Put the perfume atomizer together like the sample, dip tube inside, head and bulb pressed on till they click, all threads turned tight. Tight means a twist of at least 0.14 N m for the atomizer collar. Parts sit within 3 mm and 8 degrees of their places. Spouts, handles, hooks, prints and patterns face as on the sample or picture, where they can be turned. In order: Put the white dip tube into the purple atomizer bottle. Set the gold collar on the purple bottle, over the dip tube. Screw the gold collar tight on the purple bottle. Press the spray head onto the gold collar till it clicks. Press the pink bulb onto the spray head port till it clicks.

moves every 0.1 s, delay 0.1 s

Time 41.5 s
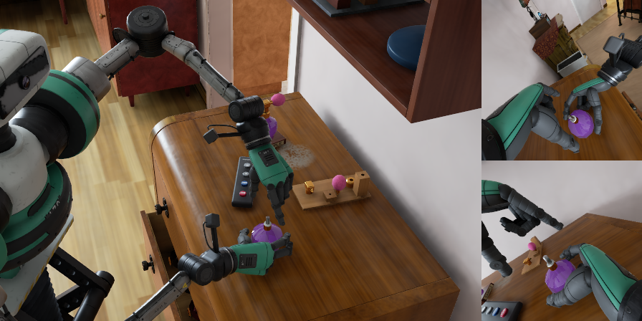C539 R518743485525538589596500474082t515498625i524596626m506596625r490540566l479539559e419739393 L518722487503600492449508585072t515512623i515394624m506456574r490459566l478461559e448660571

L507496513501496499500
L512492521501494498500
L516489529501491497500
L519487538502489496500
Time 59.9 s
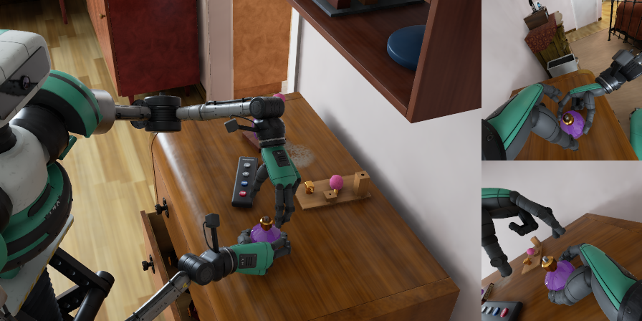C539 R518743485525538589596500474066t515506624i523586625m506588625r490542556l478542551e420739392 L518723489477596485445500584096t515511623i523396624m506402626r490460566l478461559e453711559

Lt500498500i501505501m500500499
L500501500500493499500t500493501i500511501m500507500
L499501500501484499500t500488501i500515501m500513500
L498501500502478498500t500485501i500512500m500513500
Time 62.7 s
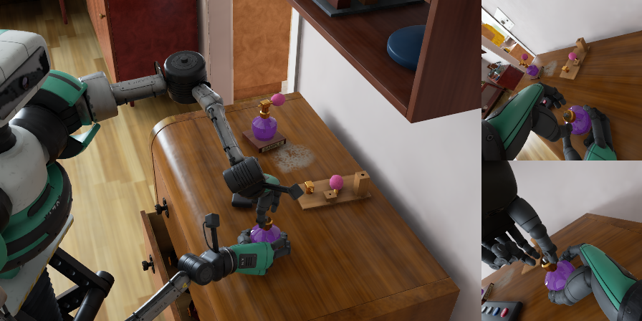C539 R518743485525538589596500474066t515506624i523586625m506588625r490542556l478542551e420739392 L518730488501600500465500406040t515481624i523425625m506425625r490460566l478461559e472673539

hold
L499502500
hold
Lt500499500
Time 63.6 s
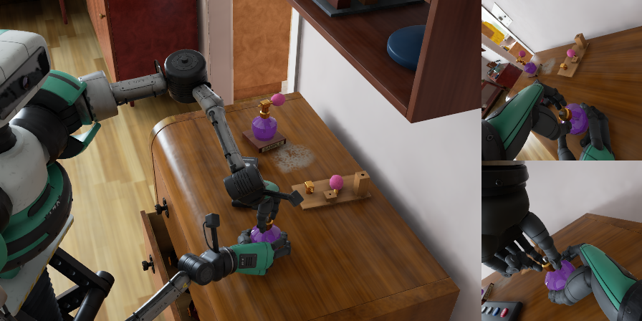C539 R518743485525538589596500474065t515507624i524586625m506588625r490543556l478542551e420739392 L518734488501600500466500406031t515476624i523430625m506430625r490460566l478461559e472672539

Lt500501500i500505500m500505500
Li500505500m500505500
Li500505500m500505500
Li500503500m500505500
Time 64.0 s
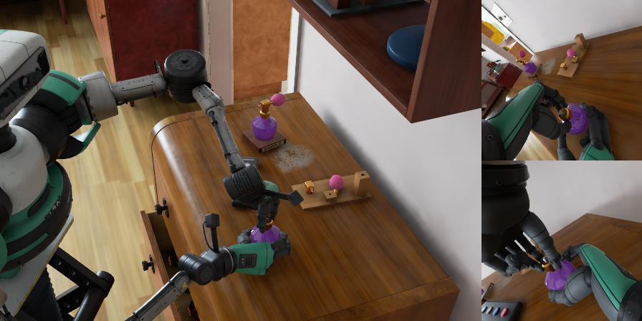C539 R518743485525538589596499474065t515507624i524586625m506588625r490543556l478542551e420739392 L518734488501600500466500406025t515476625i524436625m506436625r490460566l478461559e472672539

Li500499500m500505500
Li500499500m500505500
Lt501491498i499505498m500503498r500500499
Lt501481496i499511497m499507496r500500497l501500498
Lt502472491i498515495m499512493
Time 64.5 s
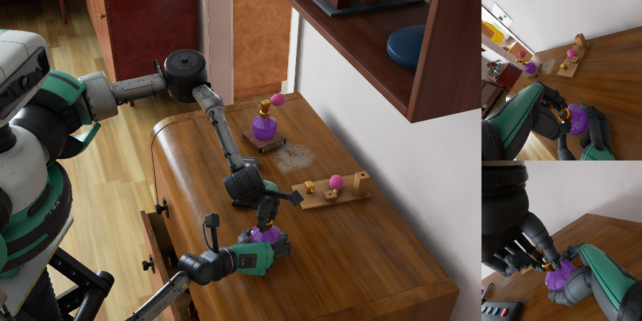C539 R518743485525538589596499474065t515507624i524586625m506588625r490543556l478542551e420739392 L518734488501600500466500406021t515476624i523438625m506441626r490460566l478461559e472672539

L500501500500514500500t502477493i498512496m499511495r500500497l501500497
L500502500500536501500t502479494m500510496r500500497
L499502500500552501500l501500498e482490539
L498502500500557500500t502478493m500510495r500500497l500500498
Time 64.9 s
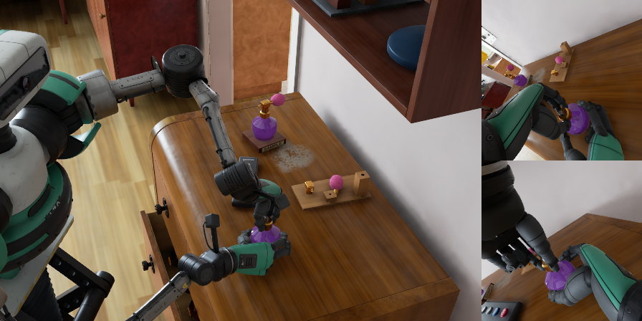C539 R518743485525538589596499474065t515507624i524586625m506588625r490543556l478542551e420739392 L518734488500600500437500422019t516474624i524438625m506441625r491460562l479461556e470671543

L497503500500557500500t502475492i498514495m499512494l500500498
L497503499499557500500t502472490i498516494m499513493r500500497l500500498e469503545
L497503499499557500500t501472490i497517494m500514493r500499497l500499498
L497502499499556500500m500514493l500499498
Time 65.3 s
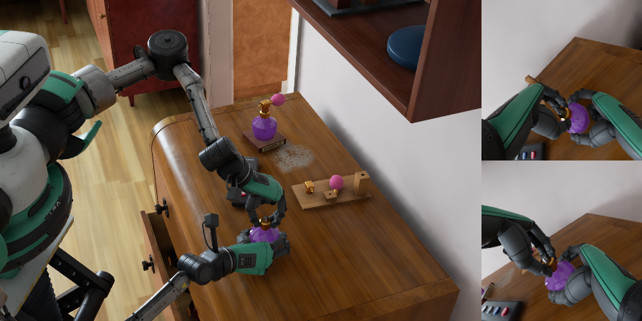C539 R517743485525538589596500474065t515506624i524585625m506587625r490543556l478542551e420739392 L518734488500600500400500494018t516473624i525438625m505441625r491460559l479461554e460671561

L498502500499552500500i496518494r499499498e477503523
R502502500500500500500i499486500m500486498 L498503500499547500500
L498503500499543500500i497519493r499499499l500499499
Ri499486499 L499503500499541500500
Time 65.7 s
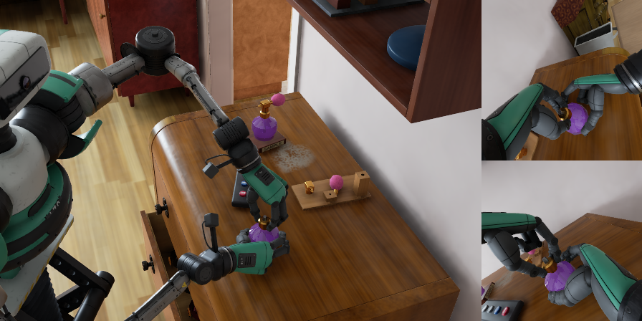C539 R517743486524538589597499474065t515505624i524584625m506586625r490543556l478542551e420739392 L518734488501600501422500562018t515472624i523437626m505440625r490459557l479460552e451673571

L500502500500541500500
L500502500500543500500r500498499l500499499e511512491
R502501498 L500502501500549501500
R502501498500499500500 L499502501500554501500
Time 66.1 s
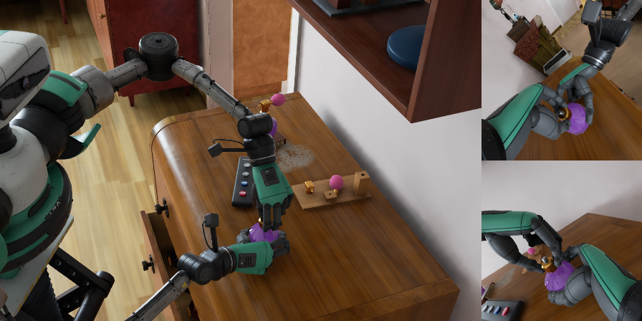C539 R517743486524538589597499474065t516505624i524584625m506586625r490543556l478542551e420739392 L518734488501600500472500596018t515472624i523437626m505441625r490457556l478458551e453676570

Rt502537494 L500502501500557501500
L500502501501557501500
L500502501501557500500
L500502502501557500500e528496448
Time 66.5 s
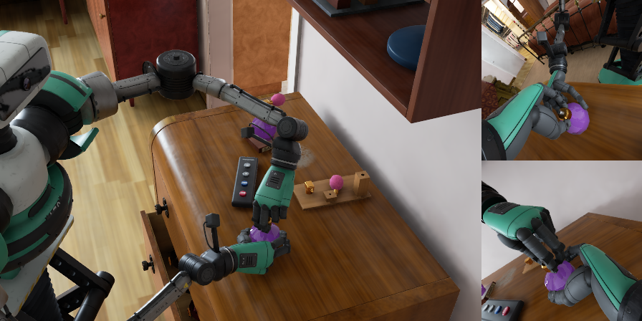C539 R517743486523537590597499475065t516506624i524585625m506587625r490543556l478542551e420739392 L518734488501600500551500586018t515473624i523438626m505441625r490457556l478458551e464681557

L501502502501557500500
L501502502502557500500e517492449
L501502502502557500500
Rt501534495i499483499m500484497 L501502502502557500500e508485462
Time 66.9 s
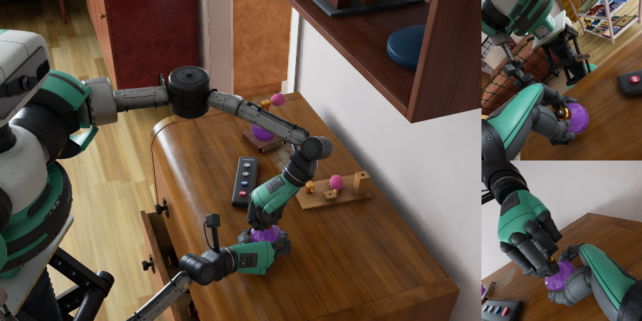C539 R518743486524537590597499475065t516507624i524586625m506588625r490543556l478542551e420738392 L518734488501600498598500521018t515473624i523438626m505441625r490457556l478458551e473681536

L501502502502557500500e504477471
L501502503502552499500e502474481
L501502503502532500500
hold
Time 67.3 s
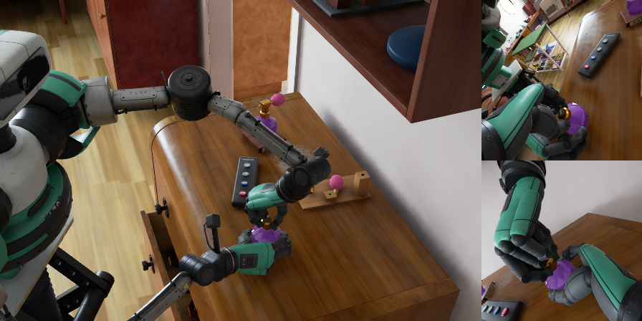C539 R518743486524537590597499475065t516508625i525587626m507589625r490543556l478542551e420738392 L517734488500600499585499447018t514473624i523438625m505441625r490457556l478458551e476674524

hold
hold
L500501500500500500500
L500501500
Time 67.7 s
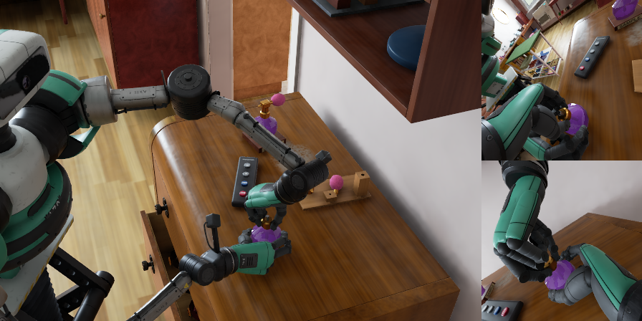C539 R518743486524538590597499475065t516508625i525587626m507589625r490543556l478542551e420738392 L517734488500600499583500444018t513473624i523439625m505441625r490457556l478458551e476673523

hold
Lt503472490m500513494
L500501500500500500500
hold
hold
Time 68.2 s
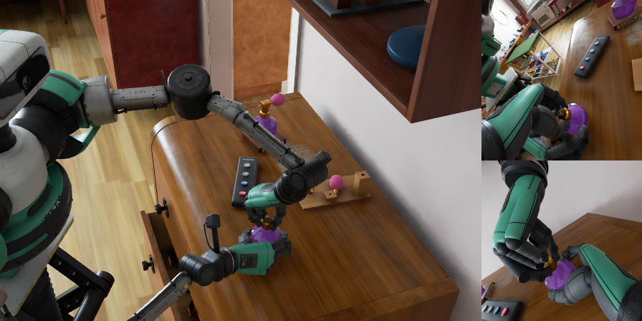C539 R518743486524538590597500475065t516508625i525586626m507588625r490543556l478542551e420738392 L517734488500600499582500443018t513473624i523439625m505441625r490457556l478458551e476673523

hold
L500501500
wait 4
L500501501t502485496i499509497m501507497
L501501502t500499500i500501500m500501500
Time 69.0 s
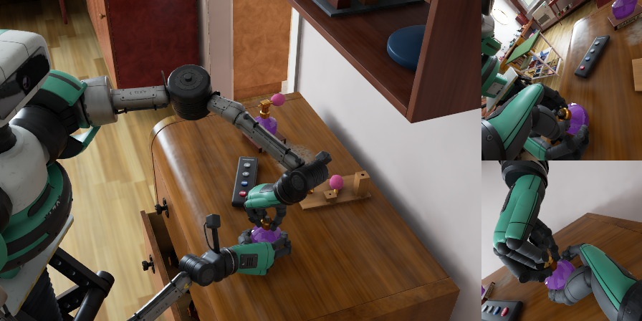C539 R518743486524538590597500475065t516508625i525586626m507588625r490543556l478542551e420738392 L517734488499600499582500443018t513473624i523439625m505441625r490457556l478458551e476673523

L502501503501499499500t500501500i500499500m500499500
Rt502533494i497482498m499482497 Lt500501500i500498500m499498500
Lt501501500i500498500m500498500
Lt501502500i500497500m500498500
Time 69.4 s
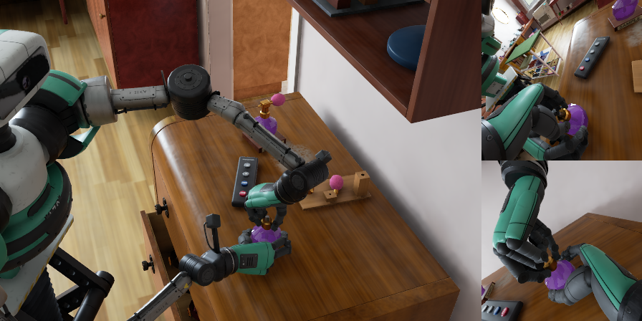C539 R518743486524538590597500475065t516508625i524587625m507588625r490543556l478542551e420738392 L518734488500600500583500444023t512476624i524437626m505438626r490457556l478458551e476673523

Lt502507500i500491500m500489499r500502504l500502503
Li500491500m501487499l500501503
Lt501503500m501490499r500502507l501502506
Lt501499500m501498500r500500504l501501503
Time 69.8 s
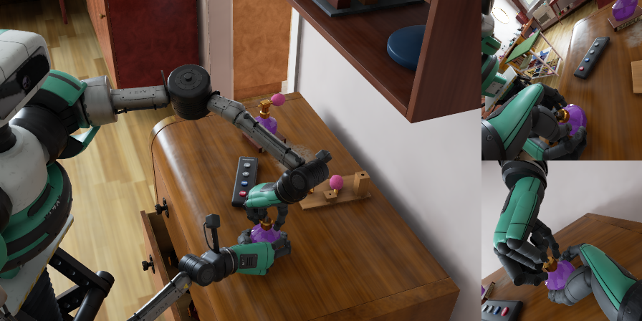C539 R518743485524538590597499475065t516507624i523586625m506588625r490543556l478542551e420738392 L518734488500600500583500444037t514481624i524430626m505429625r490459559l478459553e476673523

L500502499500495500500r500500504
L500502499500486500500r500500502l500500502
L500502500499472500500t500499500r500500502
L500502501499458500500r500500502e498502514
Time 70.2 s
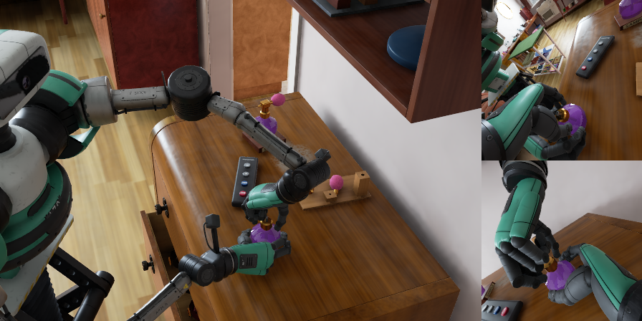C539 R518743485524538590597499475065t516507624i523586625m506588625r490543556l478542551e420738392 L518734488500600500588500452038t515480624i524427626m506426625r490459564l478460556e476673523

L500502501499449500500l500500502
L499501500499446500500r500501501
L499501500499445500500r500501501e490499542
L499501500499445500500l501501501
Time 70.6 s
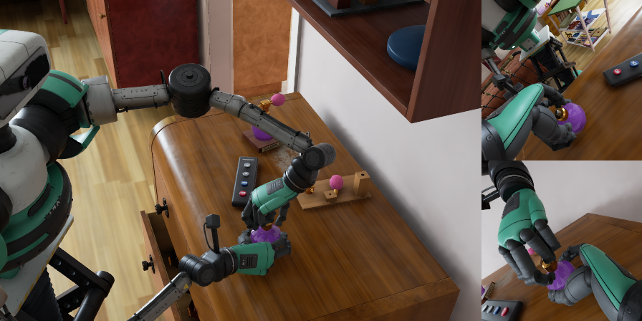C539 R518743485524538590597499475065t516507624i523586625m506588625r490543556l478542551e420738392 L518735488501600500598499518038t515480624i524427626m506427625r490459566l478460559e474676532

L499501500499445500500e480493550
L499501500499445500500
L499500500498445500500
L498501500498445500500e469491545
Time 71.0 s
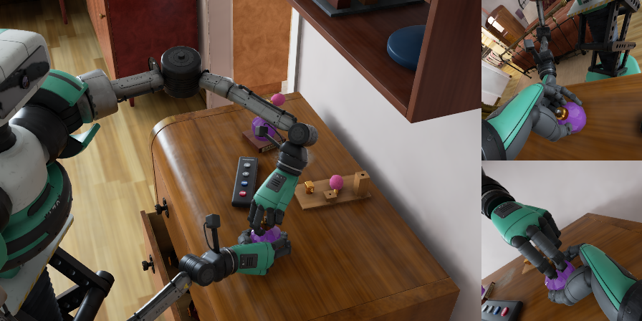C539 R518743485524538590597499475065t515507624i523586625m506588625r490543556l478542551e420738392 L518735488500600501555499583038t515480624i524427626m506427625r490460566l479461560e467675551

L498500500499447500500
L499500499499450500500
L499501498499453499500
Rt501534494i499483499m500484497 L499501498499458499500
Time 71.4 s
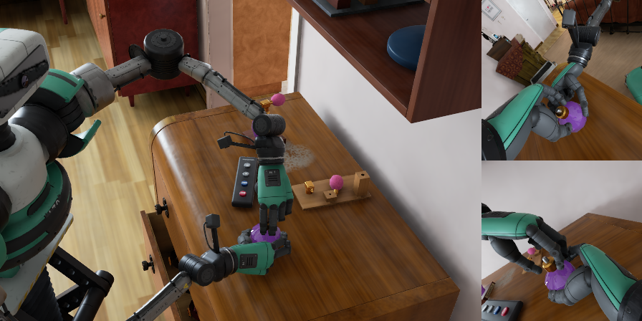C539 R518743486524538590597499475065t515507624i523586625m506588625r490543556l478542551e420738392 L518735489499600501482499598038t515480624i524427626m506427625r490460566l479461560e455672567

L498501499499461500500
L498501499499462501500e494496505
L499501499500460501500
L501502499500458500500
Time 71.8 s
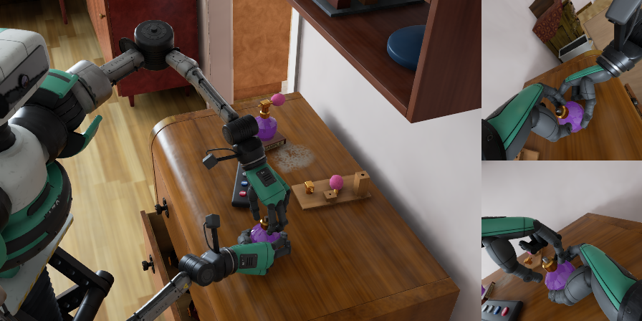C539 R518743485524538590597499475065t515507624i523586625m506588625r490543556l478542551e420738392 L517735488500600500430500571038t515480624i524427626m506427625r490460566l479461560e450669571

L501501499501454499500
L501501500501449500500
L501501500501446500500e526488468
L502501500501445500500
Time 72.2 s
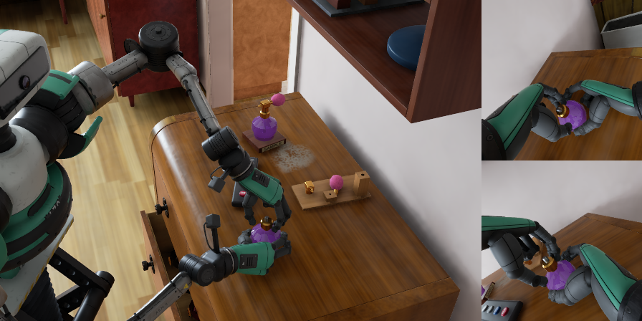C539 R518743485524538590597499475065t515507624i524586625m506588625r490543556l478542551e420738392 L517735488500600499401500513038t515480624i524427626m506427625r490460566l479461560e455668566

L502501500501444500500e528490456
L501502501501444501500
L500501500501445501500e522498455
L500501500501446501500
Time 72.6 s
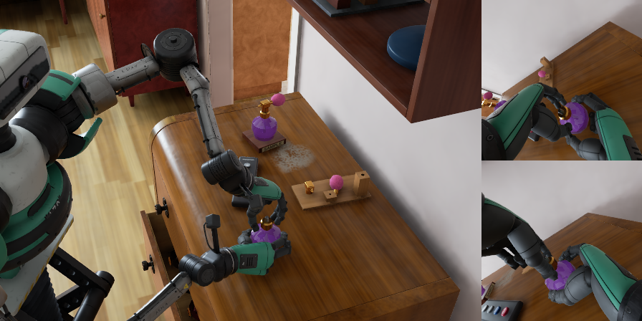C539 R518743485524538590597500475065t515507624i524586625m506588625r490543556l478542551e420738392 L518735488501600499422500438038t515480624i524427626m506427625r490460566l479461560e467665549

L500501500501460501500
L499501500501482501500
L499501500
L499501500500500500500
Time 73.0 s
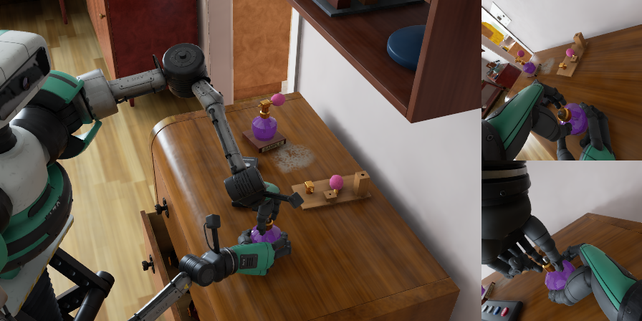C539 R518743485523538590597500475065t515507624i524586625m506588625r490543556l478542551e420738392 L518735488500600500466500406038t515480624i524427626m506427625r490460566l479461560e472667537

hold
Li500502500
Lt500496500i500506500m500504500
hold
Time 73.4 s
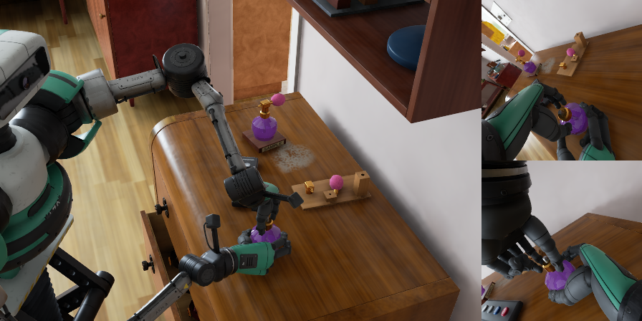C539 R518743485524538590597500475065t515507624i524586625m506588625r490543556l478542551e420738392 L518735488500600500466500406038t515480624i524427626m506427625r490460566l479461560e472667537

Lt500496500i500506500m500505500
Lt500496500i500506500m500504500
Lt500499500i500506500m500504500
Lt500501500i500506500m501505500
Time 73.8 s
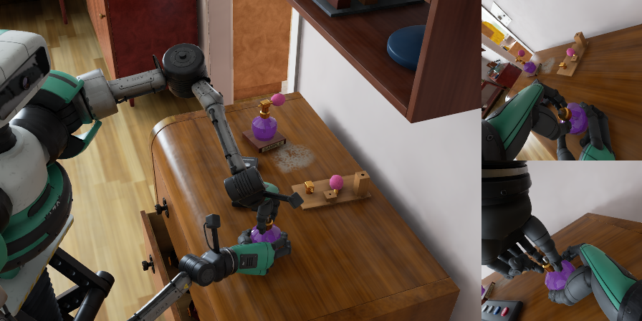C539 R518743485523538590597500475065t515507624i524586625m506588625r490543556l478542551e420738392 L518735488500600500466500406027t515476624i524435626m506432625r490460566l479461560e472667537

Li500501499m501504500
Li500501499m500505500
Lm500505500
Lm500505500
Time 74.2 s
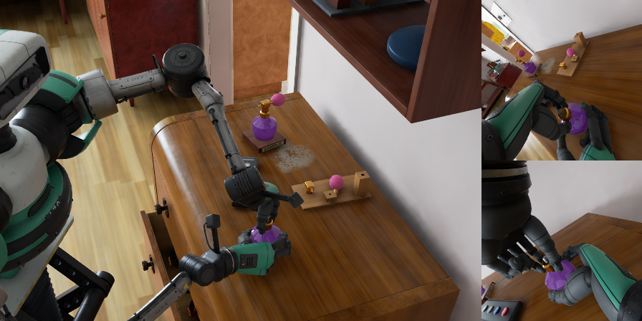C539 R518743485523538590597500475065t515507624i524586625m506588625r490543556l478542551e420738392 L518735488500600500466500406025t515477624i524437626m507437625r490460566l479461560e472667537

Lm500505500
Lt501492499i499504499m500503499r500500499l500500499
Lt501483496i499508497m499506496r500500497l500500498
Lt502481495i498509497m499507495l501500497
L500501500500516500500t502479494i498510497m499509495r500500497e495491510
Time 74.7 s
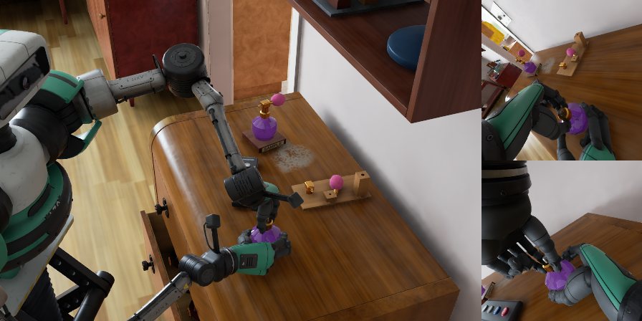C539 R518743485523538590597500475065t515507624i524586625m506588625r490543556l478542551e420738392 L518735488500600500466500406020t514474624i524438625m506441625r490460564l479461558e472667537

L500501500500539500500i498511497r500500497l501499497
L499501500500553500500t502479494i498512496m500509496r500500497
L498501500500556500500t502476492i498514495m500511495r500500497l500500498e476494545
L498501500499557500500t503474491i498516494m500512495r500500497l500500498
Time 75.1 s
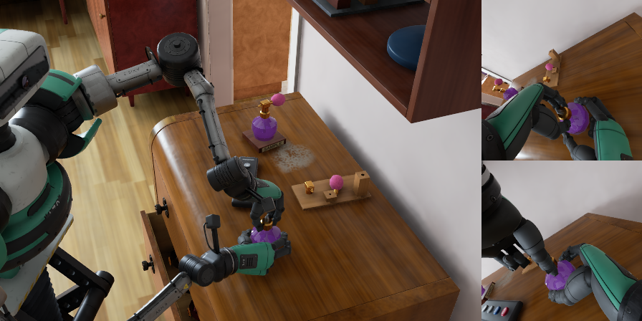C539 R518743485523538590597499475065t515507624i523586625m506588625r490543556l478542551e420738392 L518735488500600500421500439018t515473624i523437625m506441624r490460561l479460555e468665547

R501501500500499500500 L498501499499557500500t503472490i498518494m499514494l500500498
L497501499499555500500i497518493r500499497l500499498e469508540
R501502500 L497501498499553500500m499514493l500499498
L497502499499550500500t503474490
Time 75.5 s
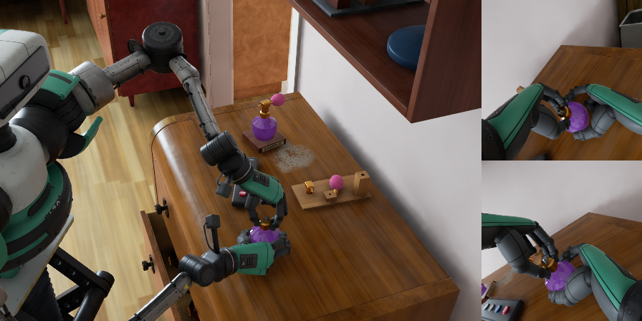C539 R517743486522537590597500476065t515506624i523585626m506587625r490543556l478542551e421738391 L518735488500600500401500515017t515471624i524437626m505441625r490460558l479460553e457667564

Re503498500 L498502499499545500500e486502514
L499502499499540500500t503474490r499499499l500499499
L499501500499538500500
L499501500500539501500
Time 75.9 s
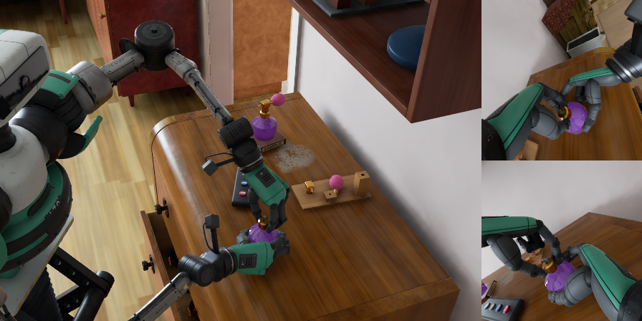C539 R517743486522537590597500476065t515505624i524584626m506586625r490543556l478542551e420738391 L518735488501600500430500571017t515472624i524437626m506441625r490459557l478459551e451669571

Re502498499 L499501500500539501500r500498499e508517495
L499501499500544501500e513524490
L499501500500549501500
Rt503536495i499485499 L499501500500554501500
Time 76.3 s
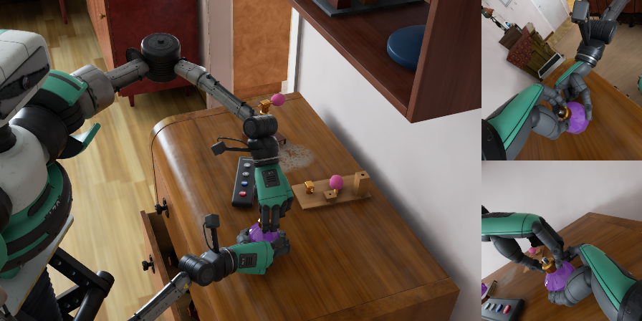C539 R517743486522537590597499476065t515505624i524584626m507586625r490543556l478542551e421738391 L518735488501600501483499599017t515472624i524437625m506441625r490457556l478459551e454676568

L500501500500556501500
L500501501500557501500e531503455
L500501501501557501500
L500501502501557501500e525494447
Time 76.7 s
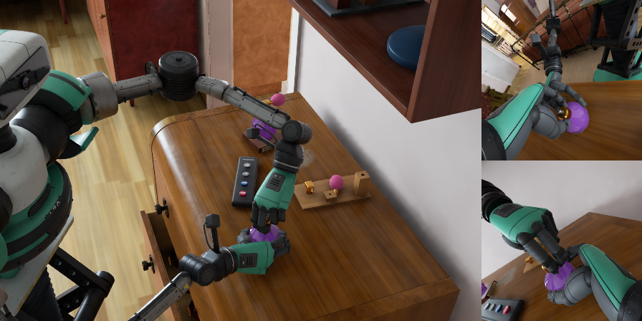C539 R517743486522537590597499476065t516506624i524585626m507587625r490543556l478542551e421738391 L518735488501600499560500580017t515472624i524437625m506441625r490457556l478459551e466680554

L500501502502557500500
L501501502502557500500
R501502497499499500500 L501502502502557500500e509492459
L501502502502556500500e505485468
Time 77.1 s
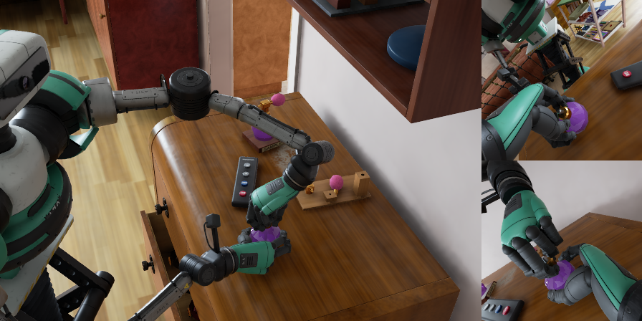C539 R518743486522537590597499476065t517507625i524586626m507588625r490543556l478542551e421738392 L518735488500600498600500510017t514472624i523437625m506441625r490457556l478459551e474680533

L501501502502556499500e503478477
Rt500534494i498482498 L501501502502542500500t503473490m500513494
L501501503502520500500
hold
